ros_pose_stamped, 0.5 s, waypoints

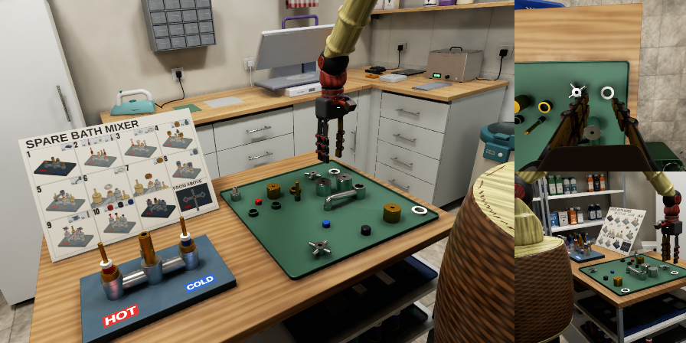R 683 -154 82, -1 1 -100, -8 -100 -1, 48. Base. Camera -19 533 486, 78 -46 -42, -54 -84 -7
pose: {position: {x: 0.6827, y: -0.1539, z: 0.0824}, orientation: {x: -0.999, y: 0.041, z: 0.003, w: 0.004}}
gripper: {position: 0.0476}
base: {forward: 0.0000, left: 0.0000, turn_left: 0.000}

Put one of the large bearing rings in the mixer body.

pose: {position: {x: 0.6884, y: -0.1761, z: 0.0724}, orientation: {x: -0.999, y: 0.041, z: 0.000, w: 0.000}}
base: {forward: 0.0001, left: 0.0001, turn_left: 0.000}
